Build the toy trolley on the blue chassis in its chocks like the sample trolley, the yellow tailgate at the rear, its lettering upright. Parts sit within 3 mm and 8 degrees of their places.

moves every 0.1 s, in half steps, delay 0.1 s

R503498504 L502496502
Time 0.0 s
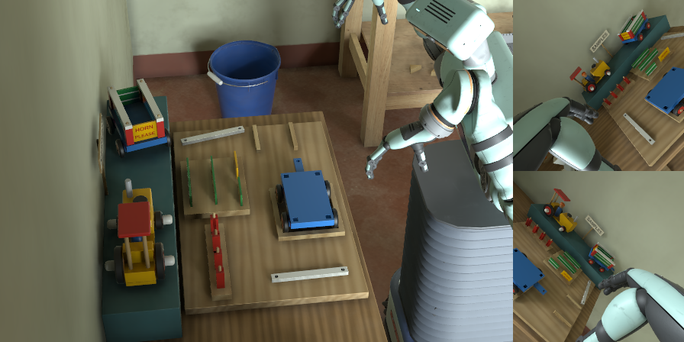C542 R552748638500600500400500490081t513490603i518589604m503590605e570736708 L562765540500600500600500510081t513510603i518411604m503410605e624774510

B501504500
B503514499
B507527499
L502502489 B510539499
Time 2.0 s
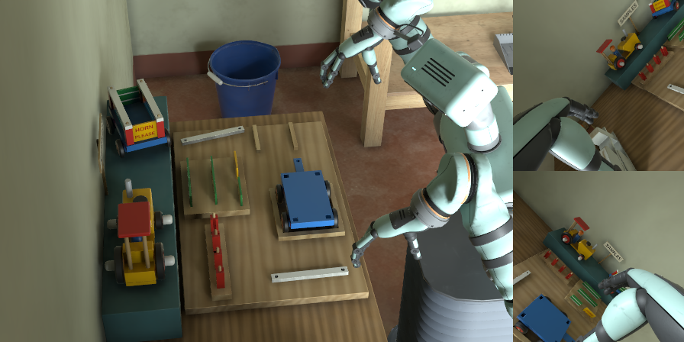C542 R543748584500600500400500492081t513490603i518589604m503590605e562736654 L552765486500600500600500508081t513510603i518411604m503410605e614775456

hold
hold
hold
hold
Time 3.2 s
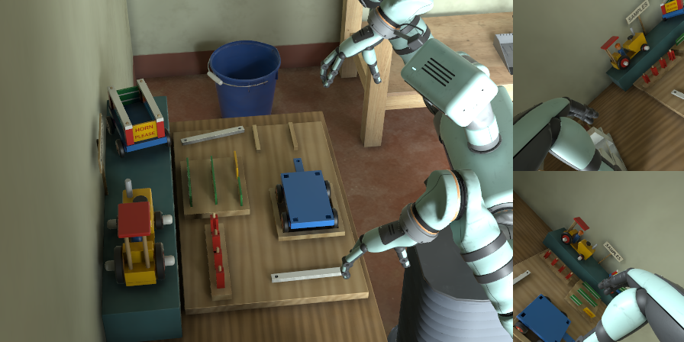C542 R544748585500600500400500492081t513490603i518589604m503590605e562736654 L548769485500600510599499514081t513510603i518411604m503410605e612779454

L466524506516496499500e477520496
L460528513516496499500e469520497
L455528522514498498500e461520499
L453528532513500496500e454518502
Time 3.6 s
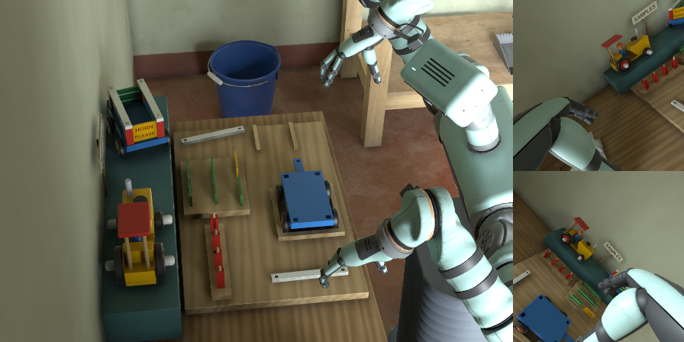C542 R544748585500600500400500492081t513490603i518589604m503590605e562736654 L538777487502597524598494516081t513510603i518411604m503410605e608783453

L449528543511504496500
L446524552510504496500e447508509
L448520562506504497500e440498516
L451518569502506498500e443490520
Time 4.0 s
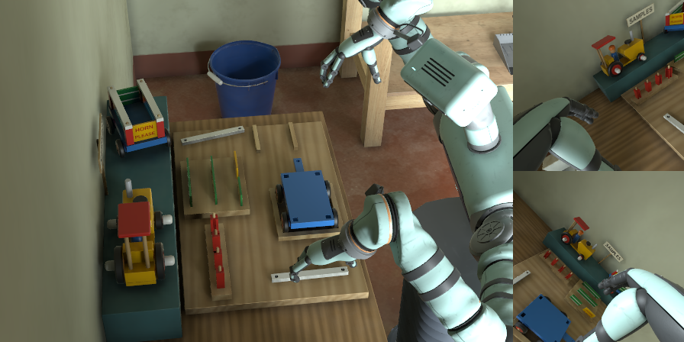C542 R543748585500600500400500492081t513490603i518589604m503590605e562736654 L526783497507595531598489514081t513510603i518411604m503410605e597785454

L456514574498508498500e445482524
L460510574496506499500e448472529
L465508571492504501500e456466530
L471506566488504502500e463462531
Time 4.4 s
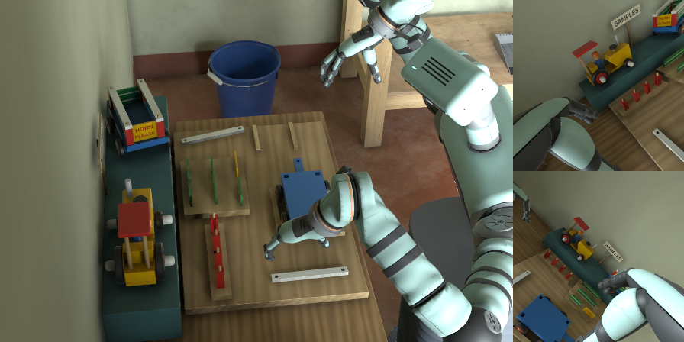C542 R544748585500600500400500492081t513490603i518589604m503590605e562736654 L516787513510595528599487509081t513510603i518411604m503410605e585780459

L476500561487504504500e469452534
L482500552485502505500e479450532
L487498541485500505500e485452531
L487496531485498507500e491458528
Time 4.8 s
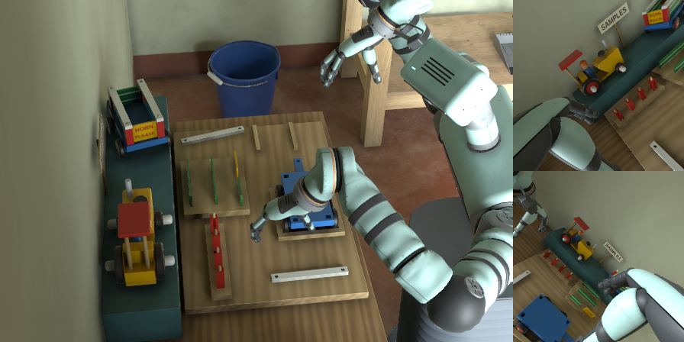C542 R544748585500600500400500492081t513490603i518589604m503590605e562736654 L511788524509598517599490508081t513510603i518411604m503410605e579769467

L490494522485498509500e496458527
L492492514485496507500e502460524
L495490509487496506500e502466522
L497490505491496506500e503474518
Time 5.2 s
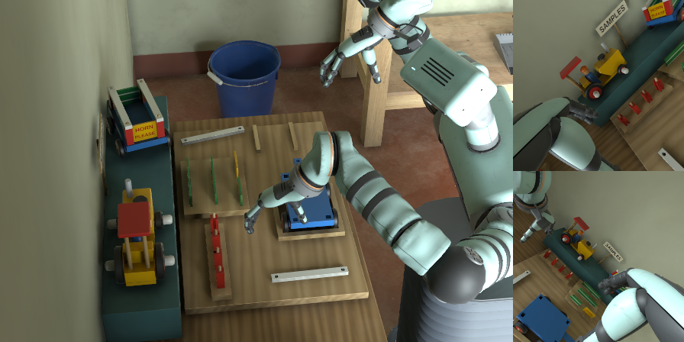C542 R543748585500600500400500492081t513490603i518589604m503590605e562736654 L508787528503600505599496511081t513510603i518411604m503410605e578759473

L498490502493498505500e502480514
L500492500494498503500e502486510
L500496500496498503500
hold
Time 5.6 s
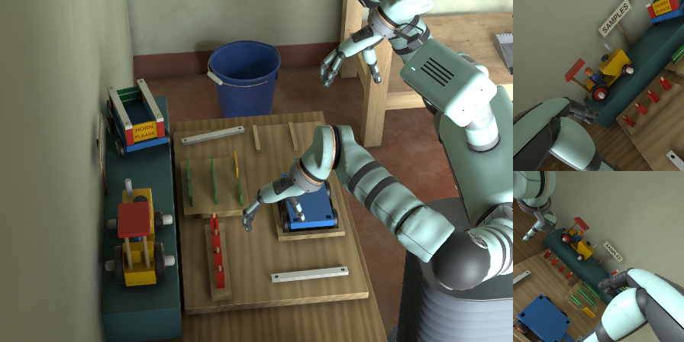C542 R544748585500600500400500492081t513490603i518589604m503590605e562736654 L507786528500600500599500513081t513510603i518411604m503410605e580754475

hold
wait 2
L504496501
L505494503
L505494503
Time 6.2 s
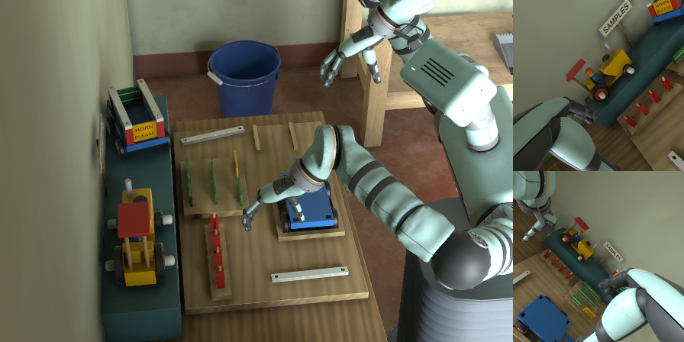C542 R544748585500600500400500492081t513490603i518589604m503590605e562736654 L507786528500600500599500513081t513510603i518411604m503410605e580754475

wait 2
L502496502
Li499500500m500506500
Li498500500m500528495
Li496500500m501547477
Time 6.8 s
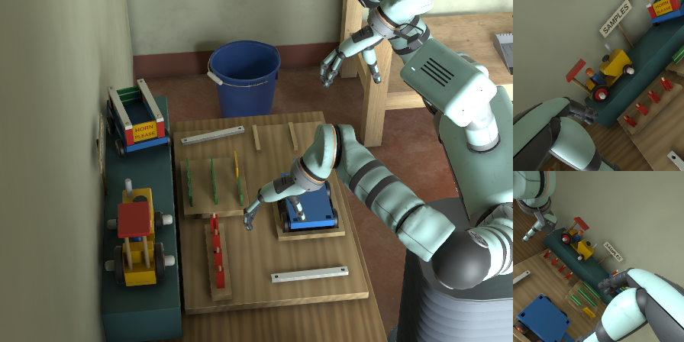C542 R544748585500600500400500492081t513490603i518589604m503590605e562736654 L507785528500600500599500513081t513510603i517411604m503414605e580754476

Li496500500m501543464
Lm503524467
Lm502508481
hold
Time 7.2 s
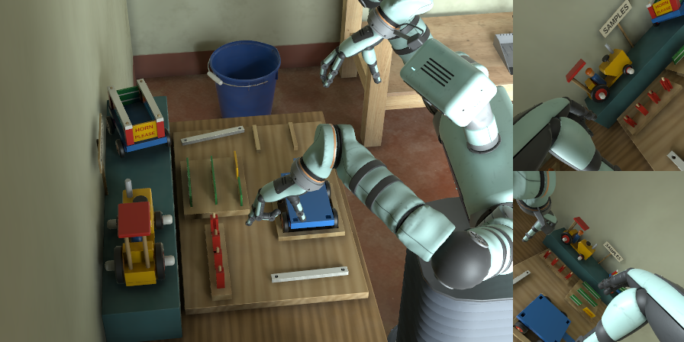C542 R544748585500600500400500492081t513490603i518589604m503590605e562736654 L507785528500600500599500513061t513510603i513412604m505462570e580754476

Lm500501495
R500498502t500502501i500498501m500497500 Lt500498501i500503501m500500496
R495504507t500508501i500492501m500492500 L498500502t500492501i500509501
R487512516500502500500t500511501i500489501m500488500 L494506501t500488501i500512501
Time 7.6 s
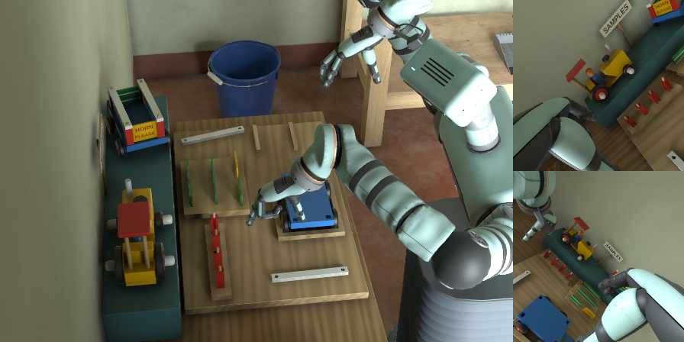C542 R543748585500600500400500492081t513491604i518588605m503588605e562736654 L507786528500600500599500513059t513510604i513414605m505463563e580754476

R470524527500504500500t500512500i500488500m500488500 L486514502t500488501i500510500
R454536538500506500500t500512500i500489500m500488500 L478522504
R439548549500510500500t500512500i500489500m500488500 L470532505t500495499i500506499
R433556556500510500500t500514500i500488500m500488500 L462538504500498500500t500497498i500510499
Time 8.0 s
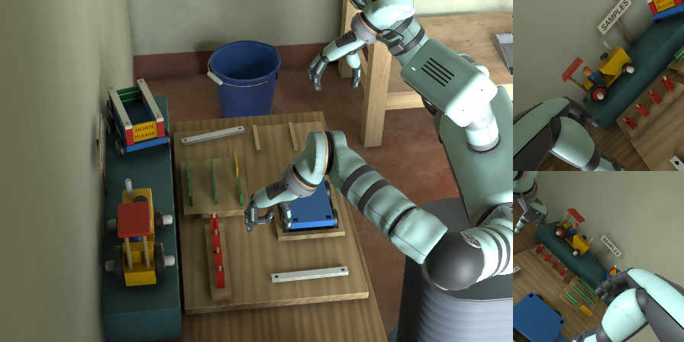C542 R535755592500600500400500496055t513505604i518572606m503573605e558740660 L503790528500600500599500513039t513496606i513426606m505463563e577755476

R431558558500510500500t500513500i500489500m500488500 L458544505t500493499i500511500
R433556556500510502500t500511500i500488500m500488500e484544549 L456548505t500490500i500511500
R433556556500510502500t500510500m500489500 L458546503t500489500i500505500
R433558556500508500500t500503500i500494500m500495500 L462540502t500493500
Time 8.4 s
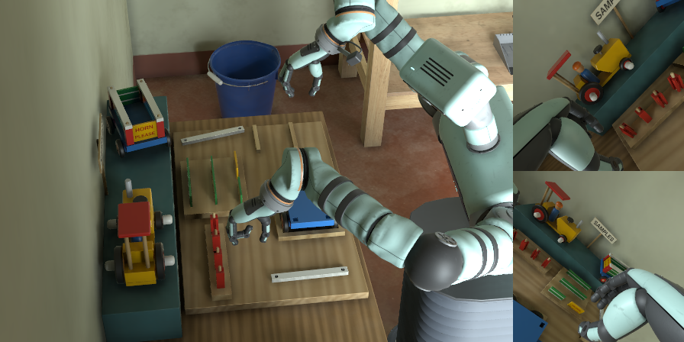C542 R519769604500600500400500503026t513520605i518558606m503558605e554750671 L493801529501600500599499514025t513488605i513439605m505463563e571759479

R430558555500508500500t500504500i500496500m500496500 L466536504500498500500t500497499i500505499m500500499
R431558557500510500500t500502499i500497499m500499499 L470532503t499500500i500501500m499500500
R431558557500510502500t501507498i500494498m500497499 L474526502m499500500
R432556554500510502500t500501500i500499500m500499500 L480522501t500494499i500504499m500500499
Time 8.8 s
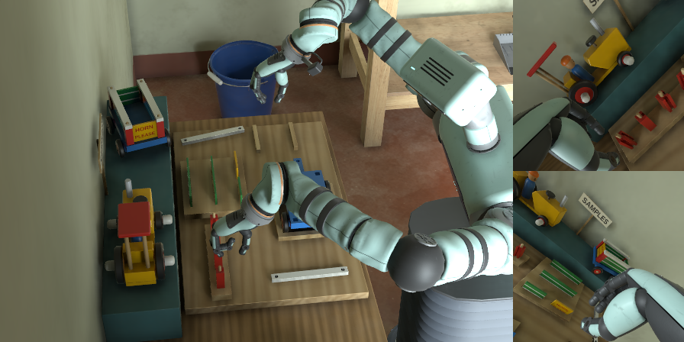C542 R502783617501600500401501510016t513525604i518553605m504553605e552761680 L485810530501600500599499515019t513484604i513442605m505463562e564763482

R434554554500510502500t500504500i500497500m500498500 L484516501t500498500i499500500m501500500
R436552552500510502500t500507498i500495499m500497499 L488512502t500498500i499501500
R445546544500508502500t500499500i500502500m500501500 L494508501t500494499i500505499m500500499
R453538536500506502500 L498504500t500499500i500501500m500500501
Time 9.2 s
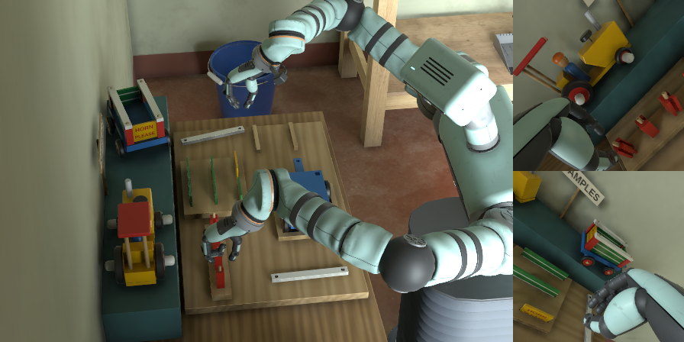C542 R487795628500600500402500518006t513531603i518548604m504551604e550769685 L481814530501600500599499515016t513481604i513443605m506464562e561766484

R465530530500506502500 Li500498500
R473522523 Li500496501
R482514515500502500500
R489506508
